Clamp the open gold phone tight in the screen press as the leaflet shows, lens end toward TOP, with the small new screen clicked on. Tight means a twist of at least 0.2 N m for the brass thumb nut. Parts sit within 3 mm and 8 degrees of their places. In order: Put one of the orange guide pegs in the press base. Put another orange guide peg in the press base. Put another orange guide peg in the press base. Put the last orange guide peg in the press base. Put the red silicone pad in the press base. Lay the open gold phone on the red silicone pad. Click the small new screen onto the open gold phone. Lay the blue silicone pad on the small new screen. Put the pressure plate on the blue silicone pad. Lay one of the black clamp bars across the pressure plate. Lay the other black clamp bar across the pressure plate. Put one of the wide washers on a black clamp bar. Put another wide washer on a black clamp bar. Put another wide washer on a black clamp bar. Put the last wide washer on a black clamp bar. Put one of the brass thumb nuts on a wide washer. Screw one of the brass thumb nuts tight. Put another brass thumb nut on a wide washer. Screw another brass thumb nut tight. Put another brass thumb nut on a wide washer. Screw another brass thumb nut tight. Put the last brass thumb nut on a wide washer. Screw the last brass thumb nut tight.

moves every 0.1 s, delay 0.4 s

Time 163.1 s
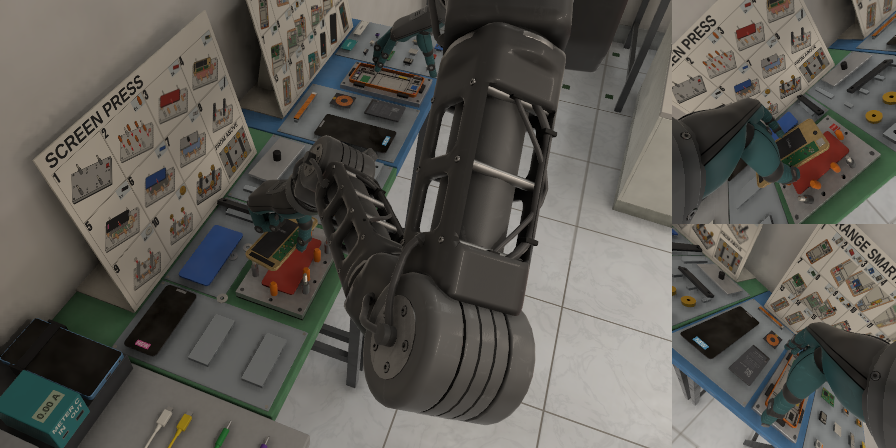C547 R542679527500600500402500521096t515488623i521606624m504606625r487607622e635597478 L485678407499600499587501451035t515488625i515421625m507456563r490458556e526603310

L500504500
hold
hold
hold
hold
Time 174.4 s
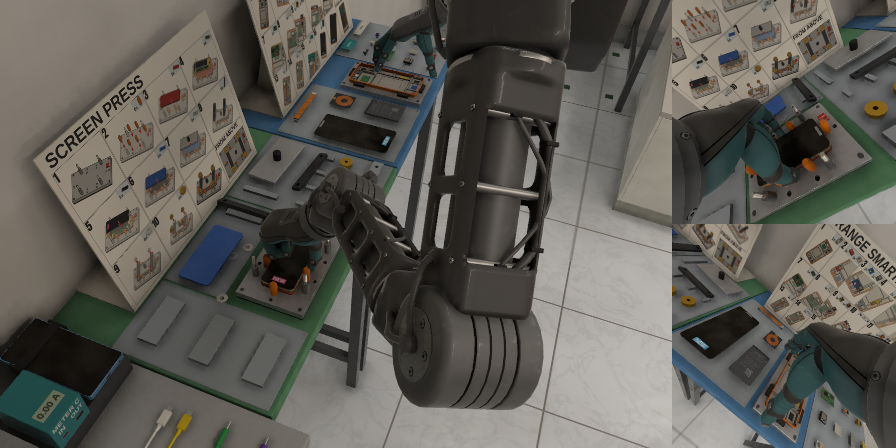C547 R542679527500600500402500521096t515488623i521606624m504606625r487607622e635597478 L487695409500600502592501462040t515491624i515417625m507455563r490457556e531612317

L497484501m500501504r500502504
L487486505
L477495510e486506508
L477502511
L484506507
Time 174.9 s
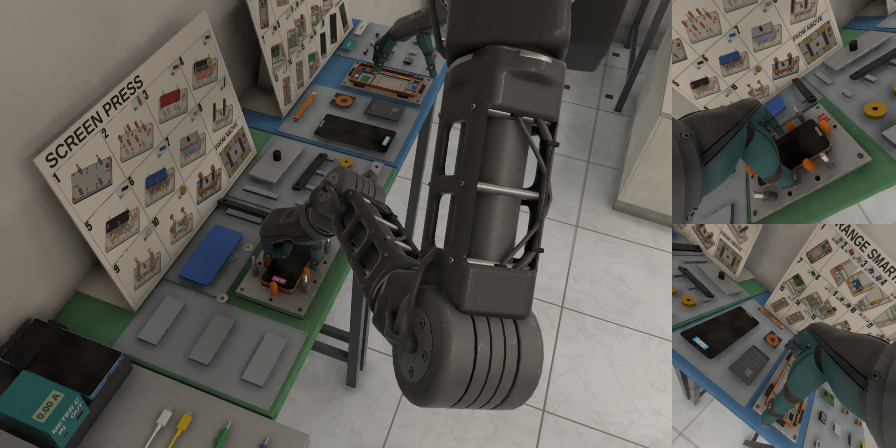C547 R542679527500600500402500521096t515488623i521606624m504606625r487607622e635597478 L487694409500600502592501461045t515494624i515412625m507456572r490459564e531612316

L494508503
L498507501
L500504500
hold
hold
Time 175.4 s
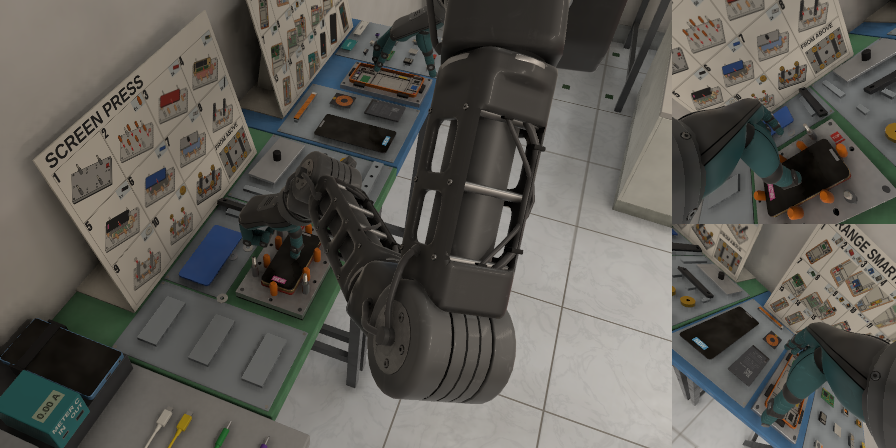C547 R542679527500600500402500521096t515488623i521606624m504606625r487607622e635597478 L479692413500600502592500462044t515494624i515412625m507457574r490460566e526614319

L497489500
L492478500t501498500
L476479501500500501500
L460489502499500501500t501500500
L450496504
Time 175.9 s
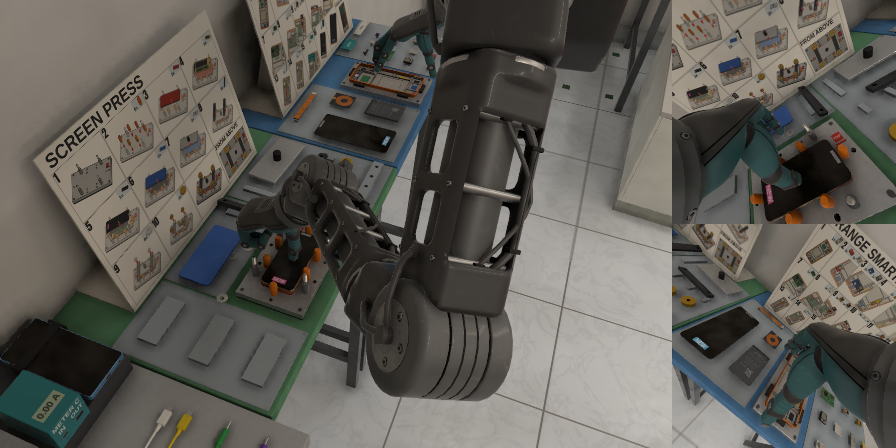C547 R542679527500600500402500521096t515488623i521606624m504606625r487607622e635597478 L478693413501600502592500462045t515495624i515412625m507457574r490460566e526615320

L450500505499500501500
L463509503t499500500e482505514
L478517502499500500500
L492516500
L498510500
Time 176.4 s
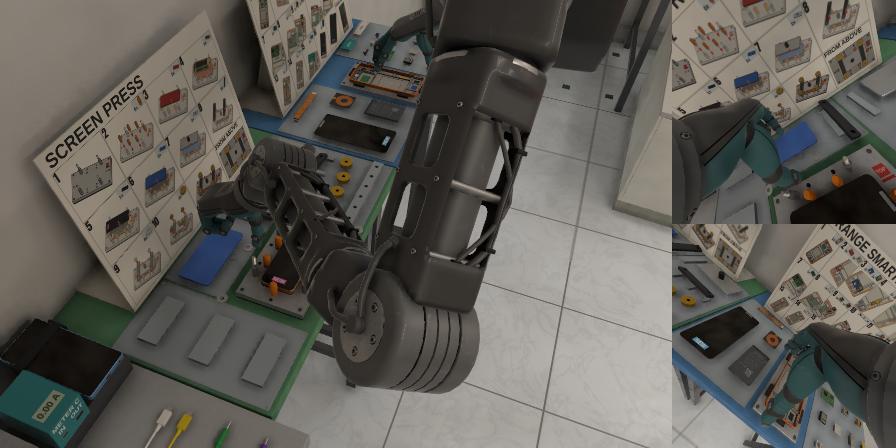C547 R542679527500600500402500521096t515488623i521606624m504606625r487607622e635597478 L461686414500600501592501462044t516494624i515412625m507457574r490460566e519614321

L500505500
L500502500
hold
hold
hold
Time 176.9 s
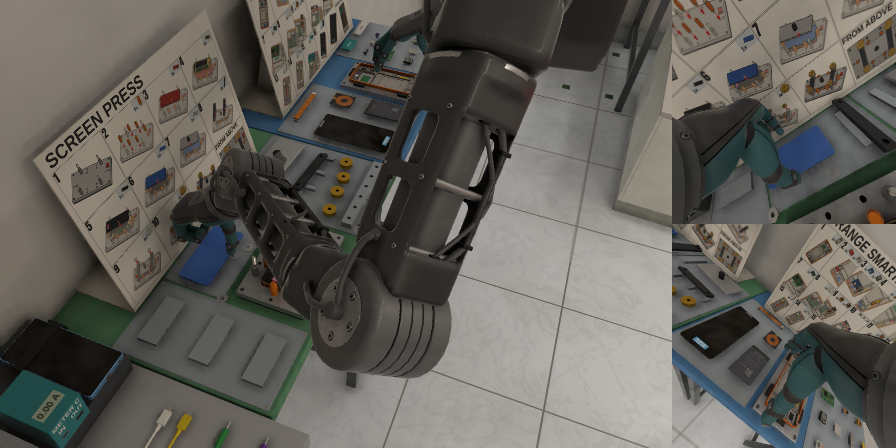C547 R542679527500600500402500521096t515488623i521606624m504606625r487607622e635597478 L453692414500600500592500462044t515493624i515412625m507457574r490460566e514617326

L500507499
L500514499
L501516499
L501513500
L500508499
L500503500
hold
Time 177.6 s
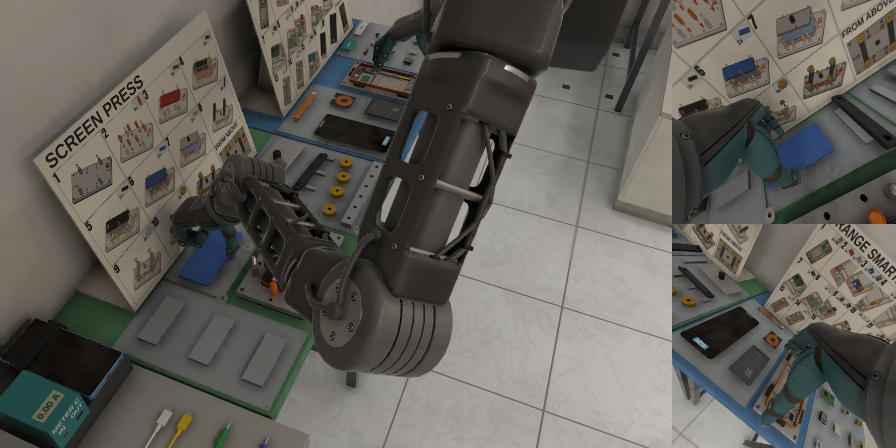C547 R542679527500600500402500521096t515488623i521606624m504606625r487607622e635597478 L452695414499600500592500462044t515493624i515412625m507457574r490460566e515618327

Lt500495500i500506500
hold
hold
Lt500499500
Lt501494500i501506500m500500499r500500499
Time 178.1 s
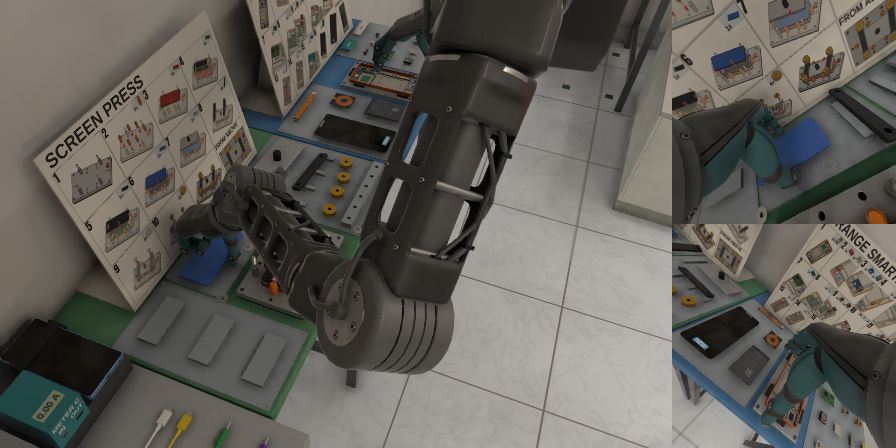C547 R542679527500600500402500521096t515488623i521606624m504606625r487607622e635597478 L453699414499600500592500462044t515493624i515412625m507457574r490460566e515619328

Lt501490500i501511500m500500497r500500497
Lt501489499i501512499
Lt500488499i501512499m500500497r500500497
Lt500488499m500500497r500500497
Lm500500497
Lt501490499i501509499m500500497r500500497
L500497500t501493499i501507499m500500497r500499497
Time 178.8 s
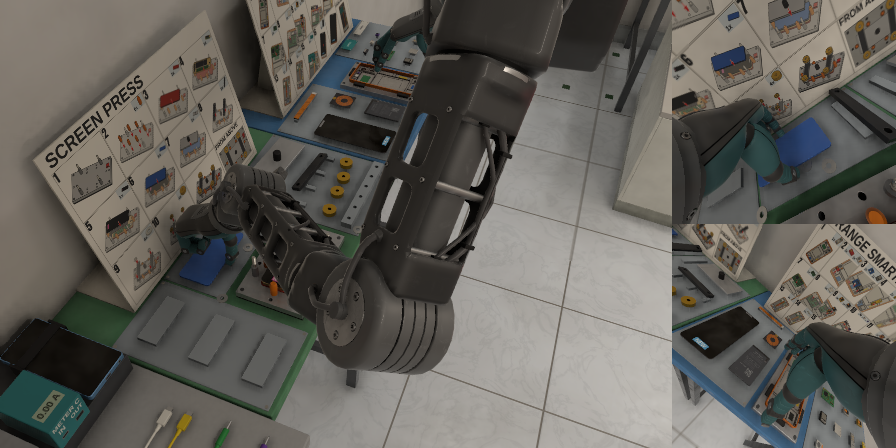C547 R542679527500600500402500521096t515488623i521606624m504606625r487607622e635597478 L453699414499600500592500462035t515488624i515419626m507457572r490460564e515619328

L501481500t500494500i500506500m500500497
L504464499i500505500m500499498r500499499
L514462497t500495500m500499500r500499500
L526472496t501492499i501508499
L539484495t501489499i501511499m500500499r500499499e512489483
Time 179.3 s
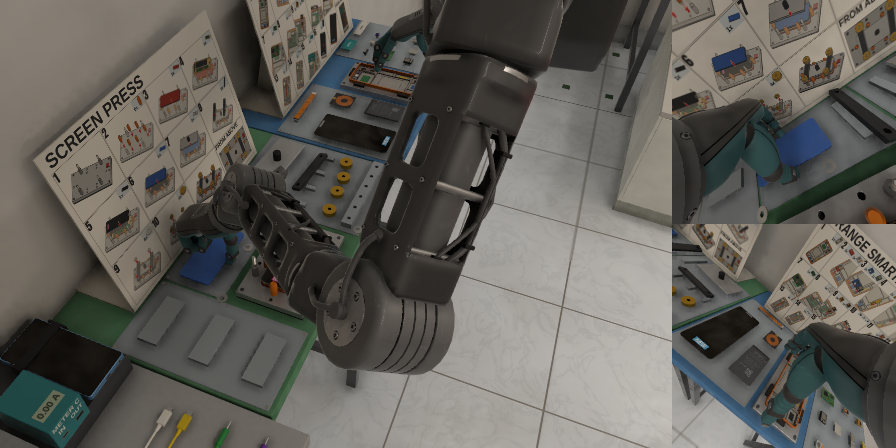C547 R542679527500600500402500521096t515488623i521606624m504606625r487607622e635597478 L453698414500600500592500462035t515488624i515419625m507457567r490459559e515619328

L546490494t501488499i501512499m500500498r500499498e516489483
L550493493t501490499i501510499e519490484
L549494493t500491499i500508499m500499498e520490486
L542500494t500493500i500507500m500500499e518493489
L532506496t500494500i500506500m500500501r500500501e514497494
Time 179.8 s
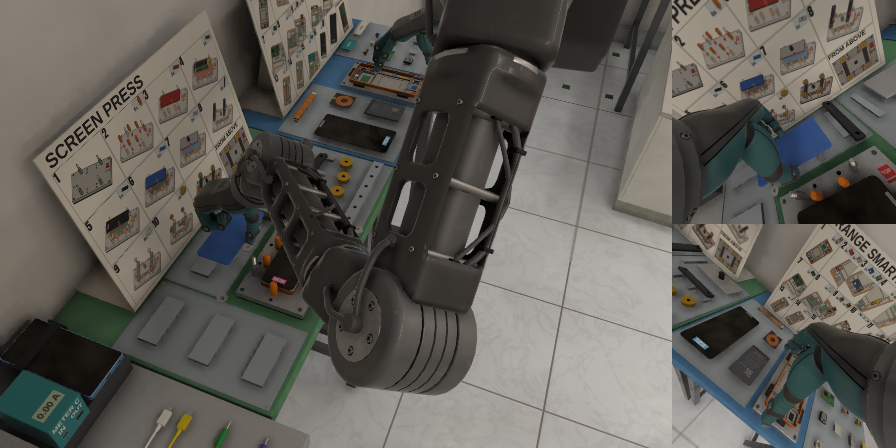C547 R542679527500600500402500521096t515488623i521606624m504606625r487607622e635597478 L465683412499600500592501462035t515488624i515420625m507456565r490458558e518613321

L519515498t500495500i500505500m500501502
L508521499t501494499i501506499m500500503r500501502
L501518500t501491499i501509499m500500501r500500501
L500511500t500490499i501510499m500500499r500500499
Li501509499m500500498r500499498
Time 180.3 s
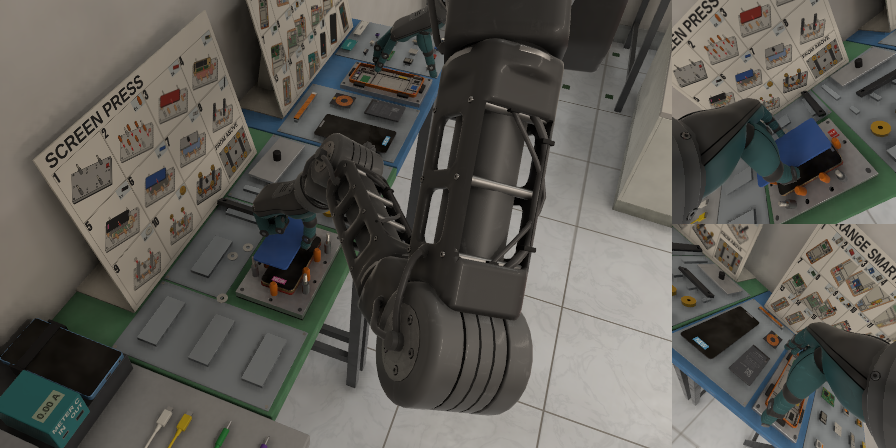C547 R542679527500600500402500521096t515488623i521606624m504606625r487607622e635597478 L486683410499600500592501461036t515488624i515419626m507456564r490458557e527609314

Lt500492500i501507500
Lt500494500i500506500
Lt500495500i500505500m500500501r500501501
Lt500494500i500507500m500500502r500501502
Lt501491499i501509499m500500501
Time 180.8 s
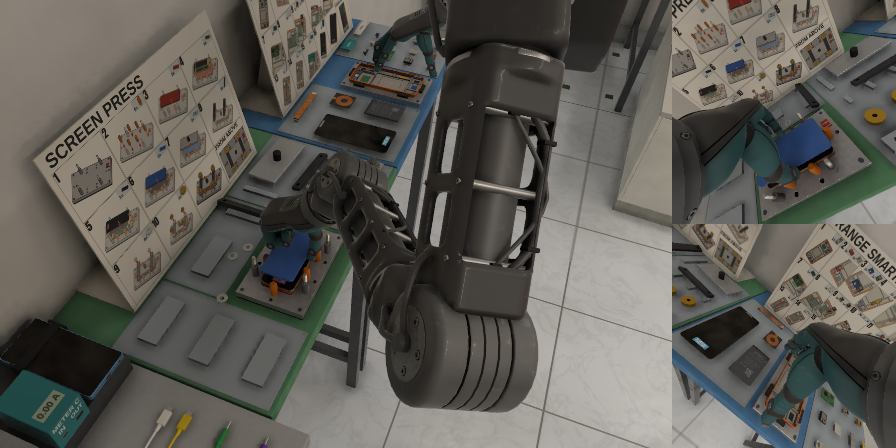C547 R542679527500600500402500521096t515488623i521606624m504606625r487607622e635597478 L487690409499600500592500461035t515488624i515420625m507456564r490457557e529611316

Lt501489499i501510499m500500499r500499500
Li501510499r500499498
L500501500t501492499i501508499
L499501500501500500500t500493500i500506500r500500499
L499502500502500500500t500494500m500500501r500501501
L500502499503500500500t500495500i500505500m500500502r500501502
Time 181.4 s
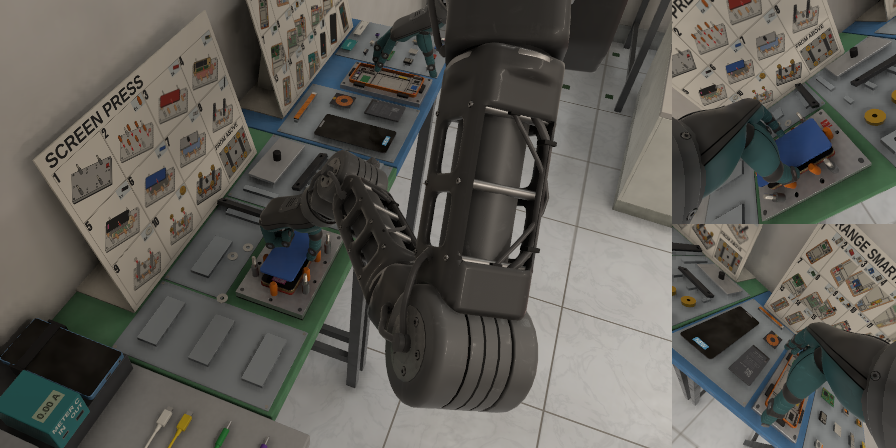C547 R542679527500600500402500521096t515488623i521606624m504606625r487607622e635597478 L487689409499600500592500461035t515488624i515420625m507456565r490458558e529611316

L500502498t500493499i501507499r500501502
L500506499t500490499i501510499r500500501
L500509500501500500500t500489499i501511499m500500499r500499499
L500510501t501490499i501510499m500499498r500499498
L500508500t501492499i501508499
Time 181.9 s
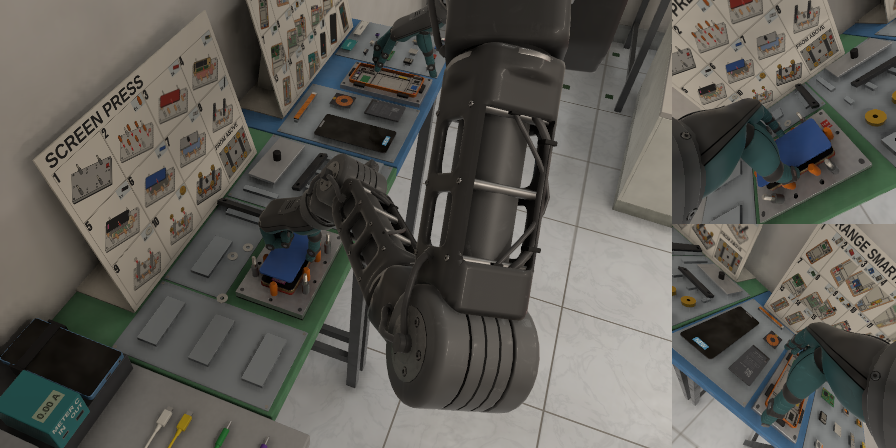C547 R542679527500600500402500521096t515488623i521606624m504606625r487607622e635597478 L487690409499600502592502461036t515488625i514419626m507456565r490458557e530610315

Lt501494500i501506500m500500499
L500502500t500495500i500505500m500501501r500500501
L500500500t500497500i500502500m500501503r500501503
Lt500495500i500504500m500501504r500501504
Lt500494500i500505500m500500502r500501502
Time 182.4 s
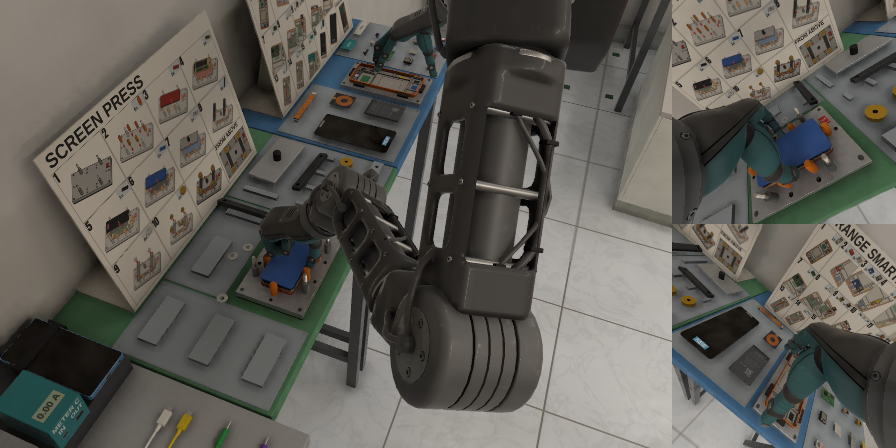C547 R542679527500600500402500521096t515488623i521606624m504606625r487607622e635597478 L487694409499600504592502461036t515488624i515420625m507455564r490457557e530611316

Lt500498500i500502500m500500499r500500499
Lt500501500i500499500m500499497r500499497
Lt500504500i500497500
Lt500505500i500495500m500500499
Lt500505500i500494500m500501504r500501504
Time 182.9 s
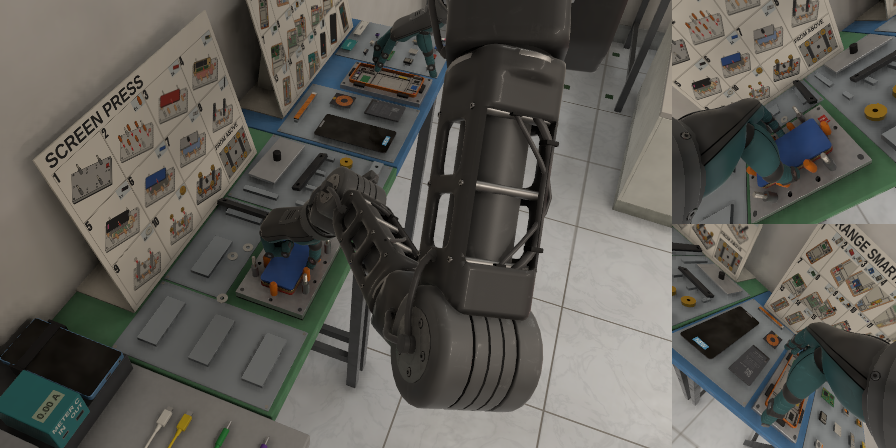C547 R542679527500600500402500521096t515488623i521606624m504606625r487607622e635597478 L487694409499600504592502461036t515488624i515419626m507456567r490458560e530611316

Lt500503500i500496500m500500506r500501505
Lt500501500m500500506r500501505
L500498500m500500505r500501505
L500486502m500501504r500501504
L499474507t500494500i500504500r500501503
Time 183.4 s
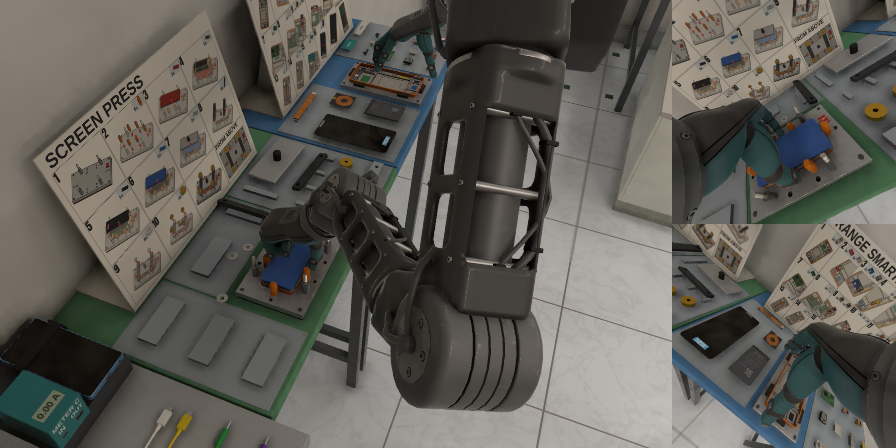C547 R542679527500600500402500521096t515488623i521606624m504606625r487607622e635597478 L487694409499600504592502461043t515493624i515414626m507456565r490458558e530611316

L496477521499502500500t500488500i500510500
L494488536499503500500i500510500r500500501e490522523
L494497548499504499500t500490500i500511500
L493500551499504500500t500491500i500511500
L493501552499504500500t500492500i500506500
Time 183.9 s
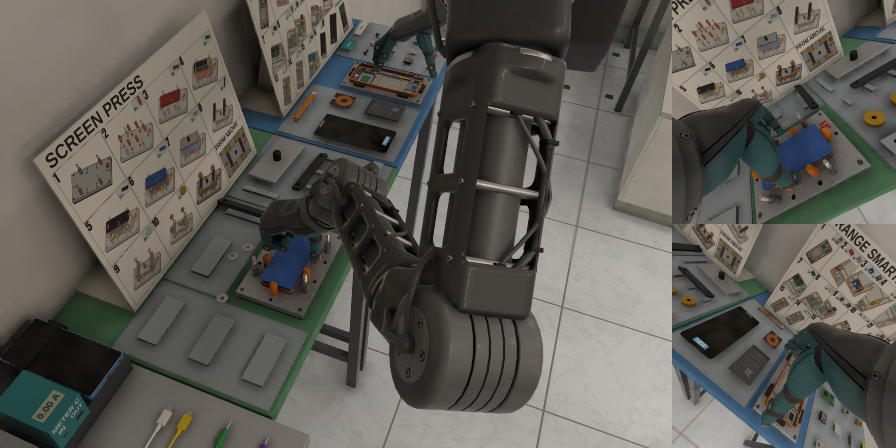C547 R542679527500600500402500521096t515488623i521606624m504606625r487607622e635597478 L487689410499600504592502462044t515493624i515413626m507457574r490460565e530610315

L493501552499504500500t500498500i500505500
L492501552499504500500t500497500e486523546
L492501552500504500500t501498499i501507499r500500499e485519547
L493501552500504500500t500498500i500501500r500501500e487516548
L493501552499504500500r500501500e488512549
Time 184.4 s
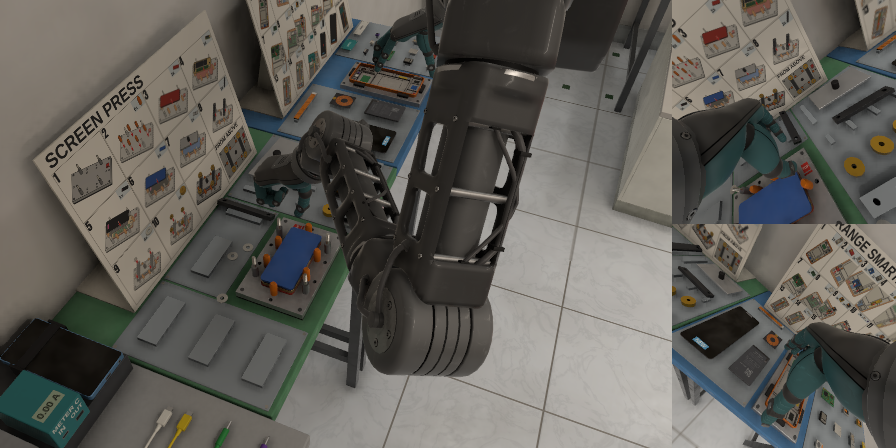C547 R542679527500600500402500521096t515488623i521606624m504606625r487607622e635597478 L483687433500600502590501456019t515478624i515429626m507457574r490460566e525625333

L493501552499504500500r500500501e488508549
L493500549499504500500e489505547
L495500535e493502533
L497500519
L499501506
